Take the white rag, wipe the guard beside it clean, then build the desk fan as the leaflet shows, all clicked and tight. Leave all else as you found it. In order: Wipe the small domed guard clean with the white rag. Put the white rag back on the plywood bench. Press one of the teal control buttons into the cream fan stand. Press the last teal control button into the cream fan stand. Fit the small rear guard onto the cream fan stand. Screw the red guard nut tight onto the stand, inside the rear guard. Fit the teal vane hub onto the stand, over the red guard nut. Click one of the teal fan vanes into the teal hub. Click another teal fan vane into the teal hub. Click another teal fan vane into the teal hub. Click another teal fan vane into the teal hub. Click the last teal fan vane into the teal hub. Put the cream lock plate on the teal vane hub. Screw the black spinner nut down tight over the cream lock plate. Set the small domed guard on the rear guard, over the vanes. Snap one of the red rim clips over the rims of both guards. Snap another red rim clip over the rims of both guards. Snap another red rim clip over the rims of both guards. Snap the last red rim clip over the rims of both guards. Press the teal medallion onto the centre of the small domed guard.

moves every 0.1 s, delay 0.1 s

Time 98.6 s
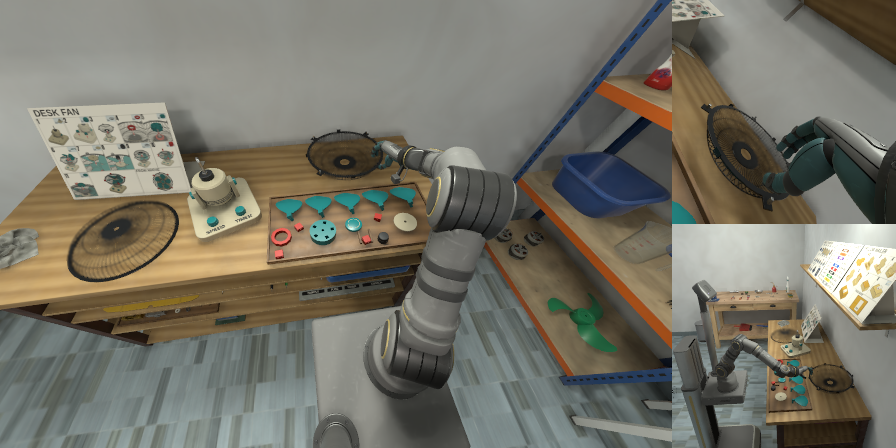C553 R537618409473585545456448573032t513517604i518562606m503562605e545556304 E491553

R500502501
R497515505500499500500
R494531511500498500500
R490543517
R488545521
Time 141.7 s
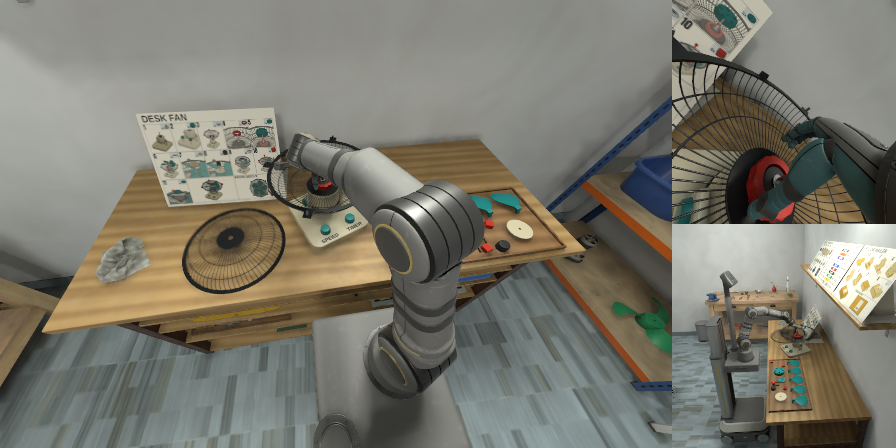C553 R487612387503599516519483597080t516489603i518582605m504581605e523550289 E491553

R494500527500493500500t502507502
R502500526501493500500t499507502
R510500523501492500500t497506502
R517500517500492501500t496504501
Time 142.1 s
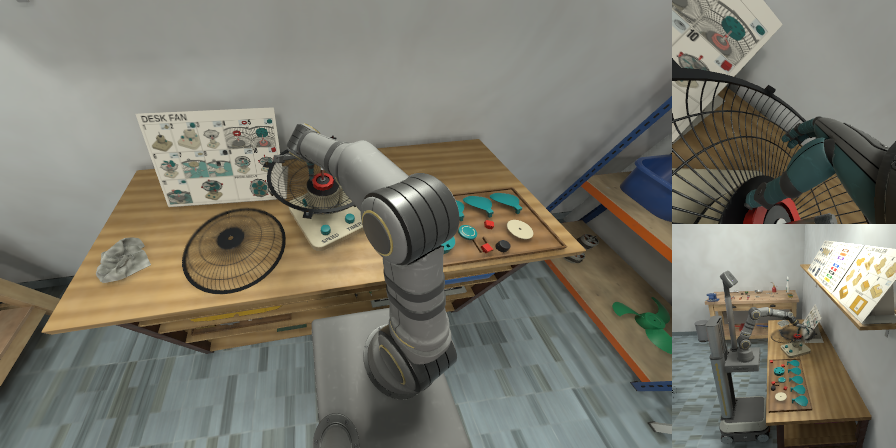C553 R486612395502599517511483598075t519495604i518582605m504581605e522552294 E491553

R523500511500492500500t494503500
R525500502500493500500t492501500
R524500493500493500500t491498499
R520500484500492500500t492494499
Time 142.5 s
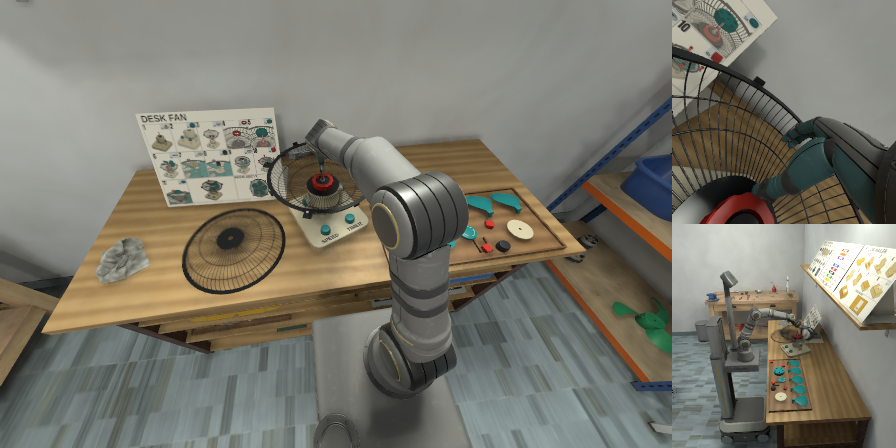C553 R494612398500599517501483599066t514504606i518582605m504581605e526551294 E491553

R514500477500492500500t494491498
R505500473500492500500t498489498
R496500472500493500500t502489498
R487500475500493500500t505490498
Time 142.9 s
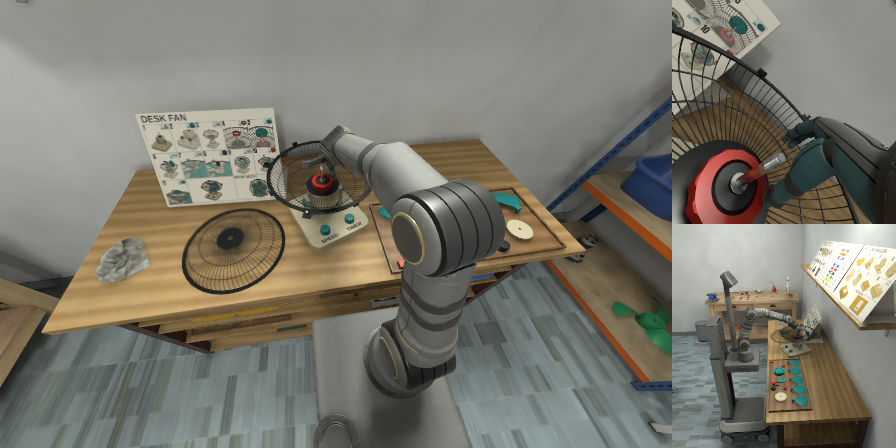C553 R497612390499598517492483598073t505497604i518582605m504581605e530548286 E491553

R479500480499493500500t507493499
R479501484497494500500t509497500
R487502488494497499500t510501501
R496504490490499499500t509504501
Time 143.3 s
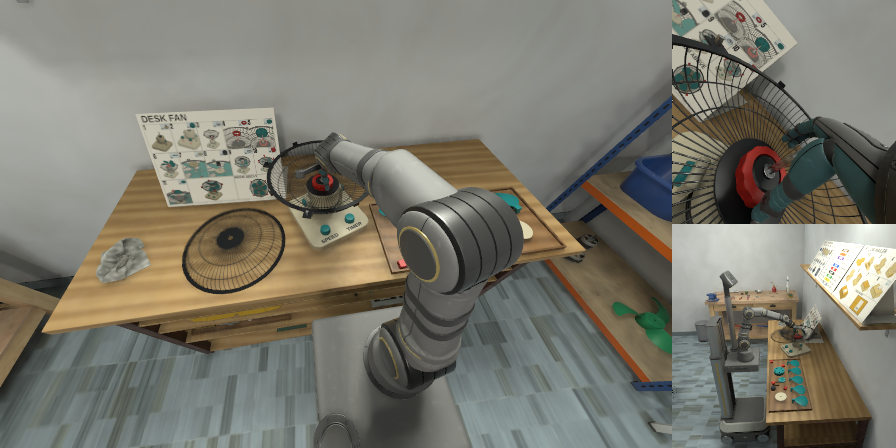C553 R491613384498599514484485598080t512489603i518582605m504581605e530547283 E491553

R500505492486500498500t506505501
R500506495487500499500t500505501
Rt497505501
R500501499
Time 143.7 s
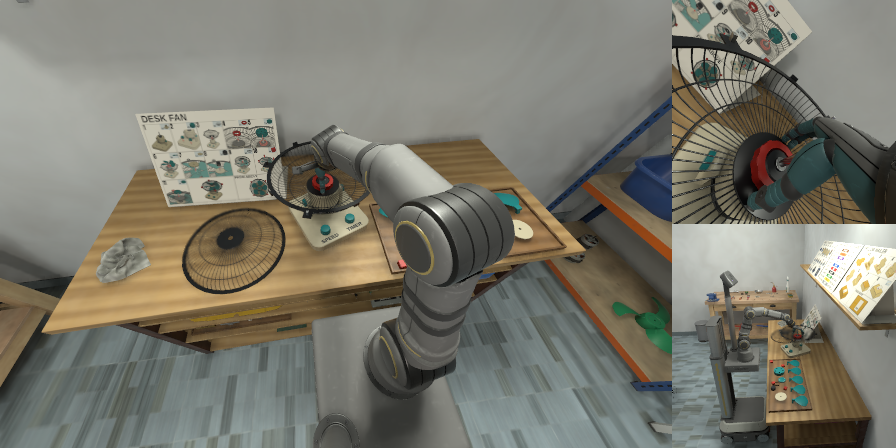C553 R491614381500600500484500599075t515495604i518582605m504581605e529548286 E491553

hold
Rt499501500
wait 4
R502500500
hold
hold
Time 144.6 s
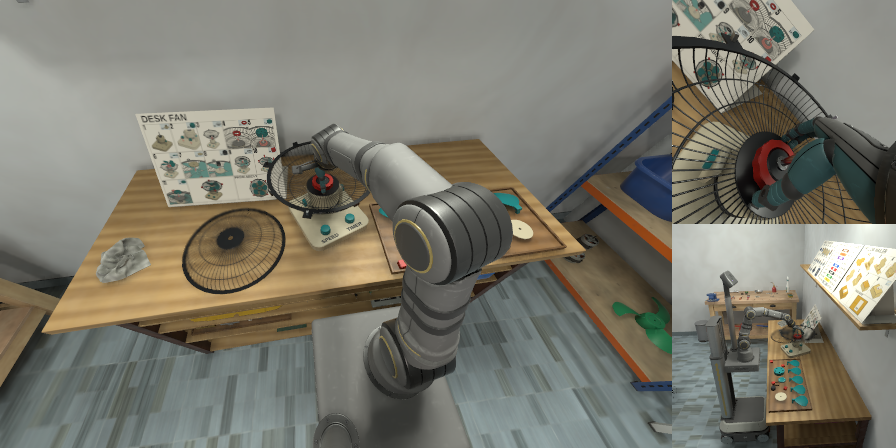C553 R491614381499600500484500599072t513497604i518582605m504581605e530548286 E491553

hold
Rt500504500i500497500m500497500
Rt500509500i500492500m500491500
Rt500513500i500488500m500488500
Rt499512500i500488500m500488500
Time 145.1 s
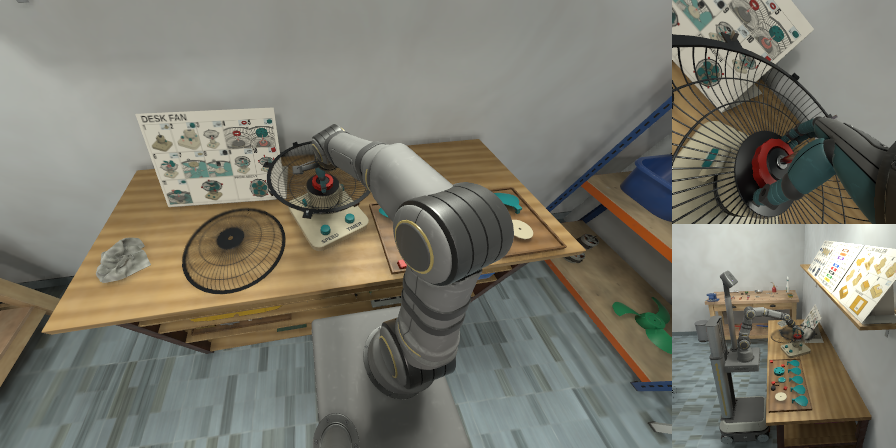C553 R491614381499600500484500599062t513502604i518577605m504576605e530548286 E491553

R500499501t500504500i500499500m500501500
Rt500519499i499492500m500497500
Rt502534494i499482498m500491498
Rt503542490i499475497m500487498
hold
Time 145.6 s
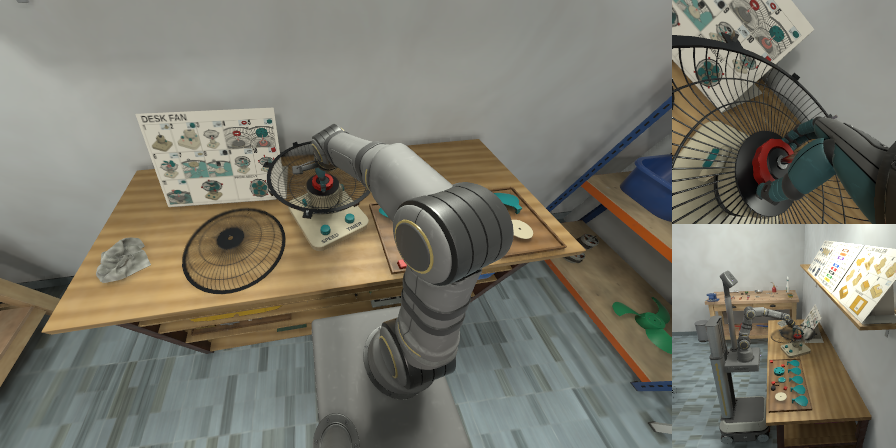C553 R491614381500600500484500599053t513506605i518572606m503572605e530548286 E491553

Rt503542488i499473495m501484497
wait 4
R501500501500514500500
R501500501500528500500
R501500501500538500500
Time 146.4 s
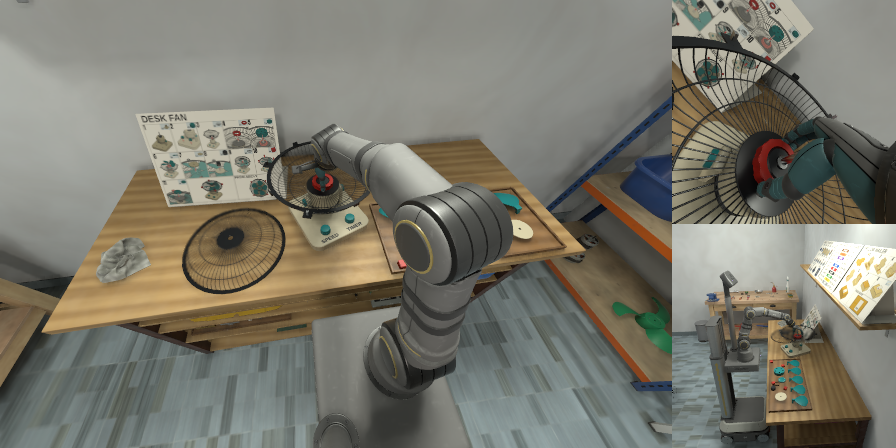C553 R491614380499600500488500599053t514506605i518572606m503572605e529548286 E491553

R501500501500540499500
R501500501500540499500
R501499501500540500500
R501499501500540500500
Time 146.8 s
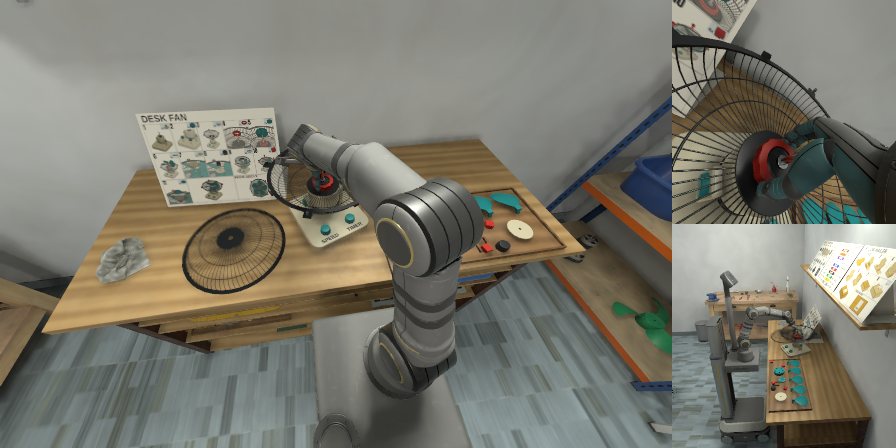C553 R491614381500600500541500591053t514507605i518572606m503572605e523551292 E491553

R501499500500540500500
R501499500500539500500
R501499500500539500500
R501499500500539500500
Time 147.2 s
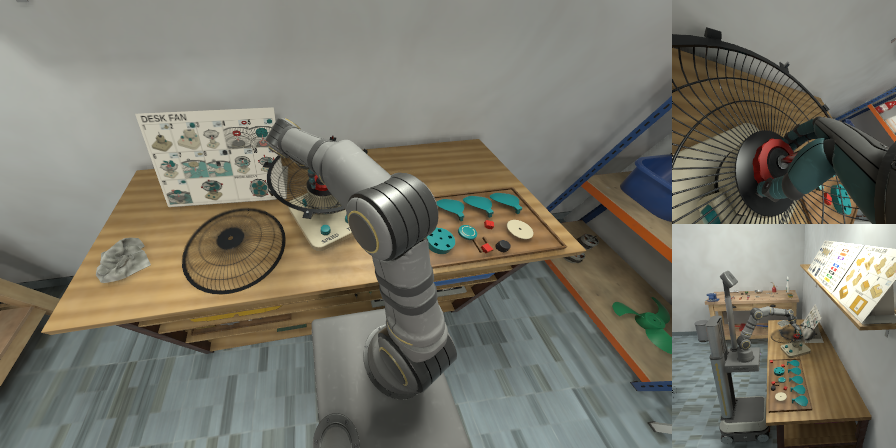C553 R491614381500600500580500560053t514507605i518572606m503572605e515557299 E491553

R501499499500537500500
R501499499500526500500
hold
hold
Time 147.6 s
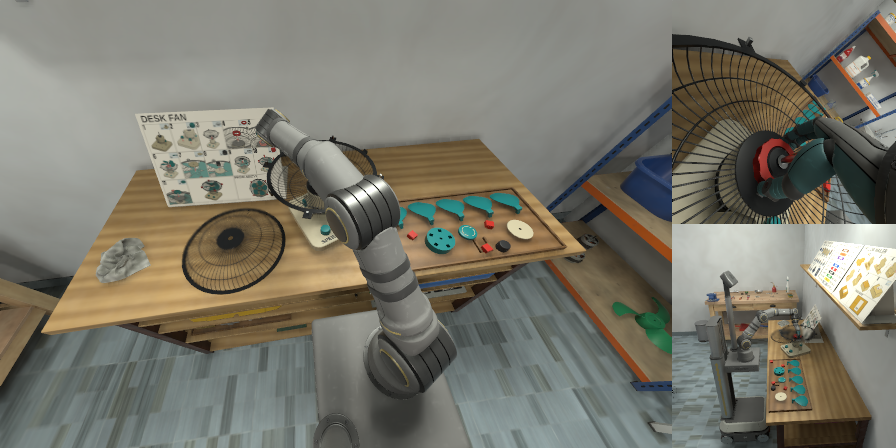C553 R491614381500600500597500524053t514507605i518572606m503573605e509564306 E491553

Rt501542488
hold
Rt501533493i499479497m500488498
Rt500511500i500493500m500496500
R501499500t500499500i500501500m500501500
Rt500499500i500501500m500501500
Rt500499500i500502500m500502500
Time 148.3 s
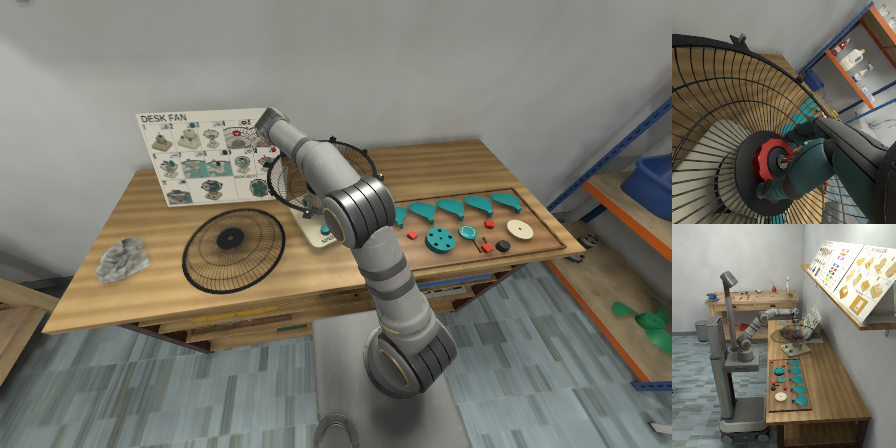C553 R491614381500600500597500523057t514504605i518574606m503574605e509564306 E491553

Rt500499500i500502500m500502500
Rt500495499i500505500m500505500
Rt499489499i500511500m500510500
Rt499492500i500509500m500508500
Rt499496500i500504500m500503500
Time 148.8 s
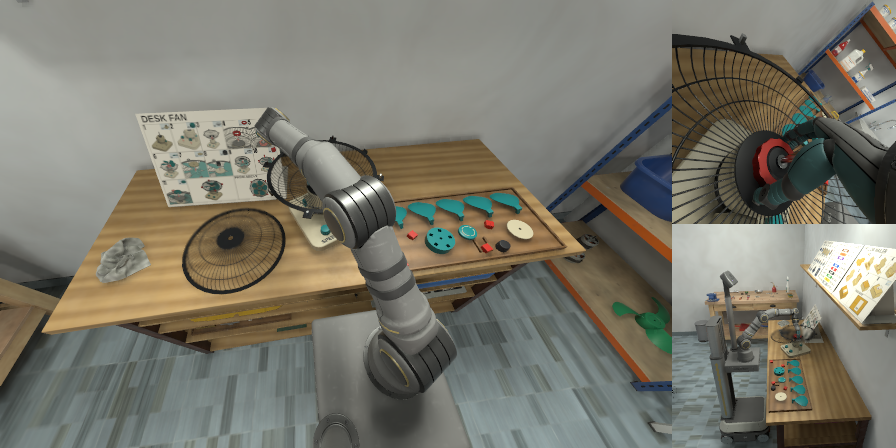C553 R491614381500600500597500523076t513495604i518585606m503583606e509564306 E491553

Rt500501500i499498500m500499500
Rt500502500i499496500
hold
hold
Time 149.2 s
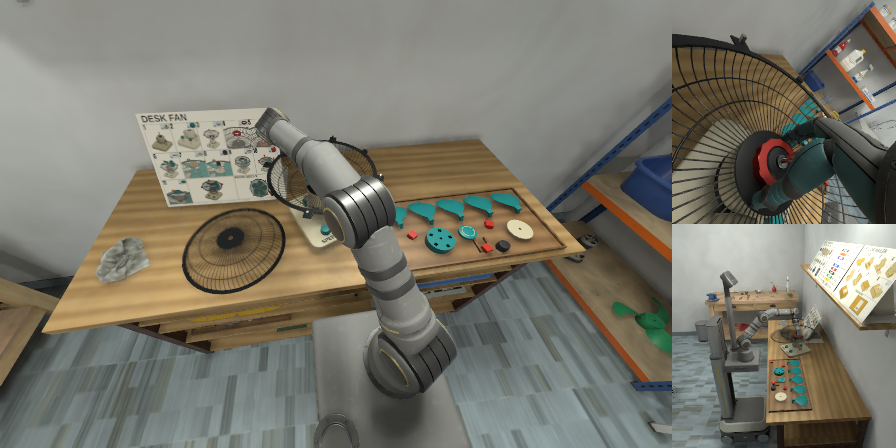C553 R491614381500600500597500523073t513497604i517581606m503582606e509564306 E491553

R501499500500497500500
R501500500500479500500
R501500500500459500500
R501499500500445500500
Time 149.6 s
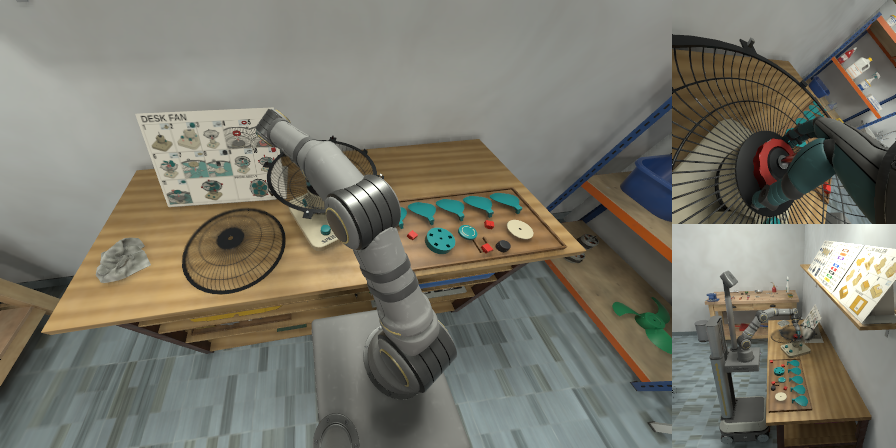C553 R491614381500600500593500537072t513497604i517581606m503582606e511562305 E491553

R501499500500441500500
R500499500500441500500
R500499499500441500500
R500499499500442501500
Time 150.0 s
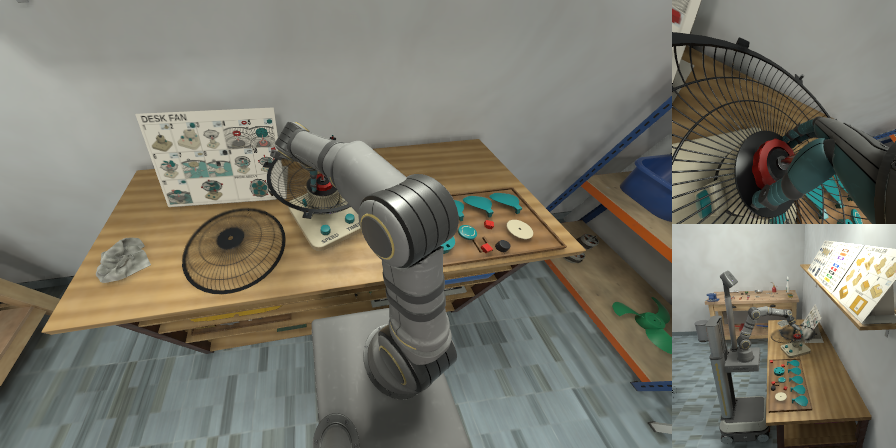C553 R491615381500600499545500589072t513497604i517581606m503582606e521552293 E491553

R501499500500445501500
R502499501501461501500
R501499502501480501500
R500499501
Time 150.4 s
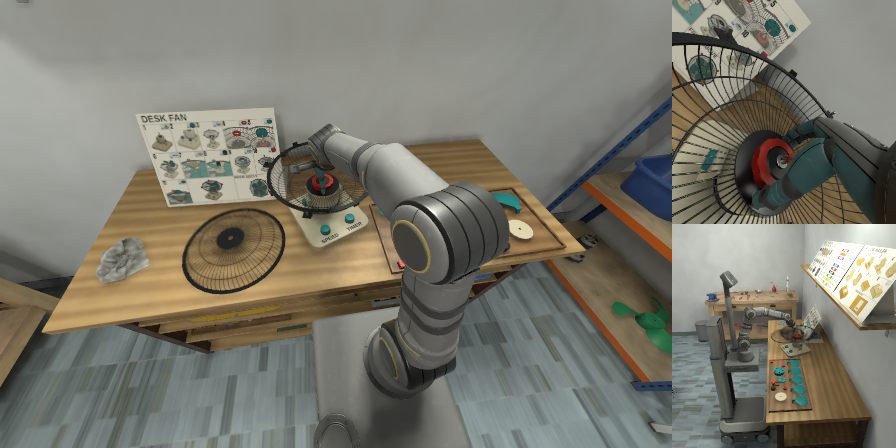C553 R491614381500600500485500599072t513497604i517581606m503582606e529548286 E491553

hold
hold
Rt500502500m500499500
Rt500508500i500494500m500493500
Rt500512500i500489500m500489500
